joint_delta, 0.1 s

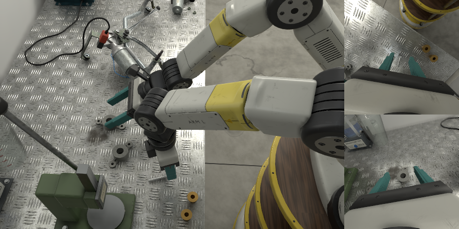R joints -15 38 -20 108 156 19 21, 786 -145 66, 79 8 -61, 10 -99 0, 80. L joints -8 33 9 96 -13 58 42, 591 34 72, -7 -3 -100, -31 95 -1, 50. Camera 544 435 848, 5 -60 -80, -100 -7 -2

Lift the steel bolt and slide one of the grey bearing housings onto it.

L495509497505490485500500
